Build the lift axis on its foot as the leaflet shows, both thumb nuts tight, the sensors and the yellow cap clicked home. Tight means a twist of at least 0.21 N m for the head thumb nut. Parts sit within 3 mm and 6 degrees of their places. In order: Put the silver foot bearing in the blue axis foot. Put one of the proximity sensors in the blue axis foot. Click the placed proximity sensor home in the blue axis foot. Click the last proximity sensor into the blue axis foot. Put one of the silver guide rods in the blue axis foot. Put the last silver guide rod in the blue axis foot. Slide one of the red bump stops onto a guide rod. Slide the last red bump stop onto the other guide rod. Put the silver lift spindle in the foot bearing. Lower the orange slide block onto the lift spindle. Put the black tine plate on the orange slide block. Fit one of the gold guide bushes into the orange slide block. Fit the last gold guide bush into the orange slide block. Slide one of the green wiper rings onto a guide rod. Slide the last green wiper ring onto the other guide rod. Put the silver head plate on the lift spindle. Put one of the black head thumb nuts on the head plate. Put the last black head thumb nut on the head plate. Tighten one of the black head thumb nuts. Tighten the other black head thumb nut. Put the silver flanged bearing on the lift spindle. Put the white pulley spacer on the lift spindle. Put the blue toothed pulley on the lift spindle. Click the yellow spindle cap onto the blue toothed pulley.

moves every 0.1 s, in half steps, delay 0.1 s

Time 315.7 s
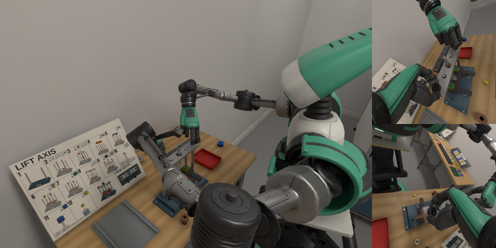C530 R510625432501600500511500401019t516530624i524563625m507564625r490543556l478542551e574605487 L480626397518598502510500401019t515471624i524437625m506437625r490457556l478458551e515572301

Re509462520
Re511448521
Re512444519
Re510444513
R500500500498500501500e508444510
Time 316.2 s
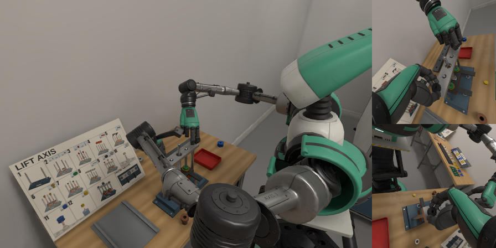C530 R510625432501600501511500401019t516530624i524563625m507564625r490543556l478542551e575595491 L480626397518598502510500401019t515471624i524437625m506437625r490457556l478458551e515573301

R500498500e509442507
Re508444503
Re507460501
hold
Lt501476491m500512495
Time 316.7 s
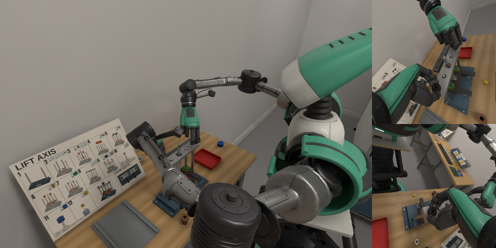C530 R510625432501600500510500401019t516530624i524563625m507564625r490543556l478542551e577581492 L480626397518598502510500401019t515471624i524437625m506437625r490457556l478458551e515572301

hold
hold
R500500500501498502500t501516495i498492498m499492497 L502498499499496507500t501485495i498508497m499507497
R500500500501496502500t500503500i500499500m500499500 L504498500497492512500t501497500i500501500m499501500
R502500499500496500500t500499500i500501500m500501500 L504498500497492512500t501500500i500499500m500499500
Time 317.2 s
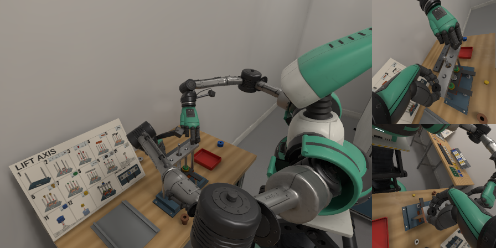C530 R510625432500600500511500401019t516530624i524563625m506564625r490543556l478542551e577581492 L480626397516599502511500401020t514471624i524437625m507437625r490457556l478458551e516572300

R502500499500496500500t500499500i500501500m501501500 L504500498497490512500t501501500i500498500m500499500
R502500499500494500500t500499500i500502500m500502500 L504500498497488514500t500501500i500498500m500498500e508504488
R502498499500492500500t500498500i500502500m500502500 L504498500499488513500t500502500i500497500m500498500
R500498500500488500500t501496500i500504500m500504500 L504498500499480509500t500504500i500495500m500494500r500502502l500501502
R500500500500484500500i500502500 L504498500499468507500t500503500m500495500r500503504l500501503e508504488
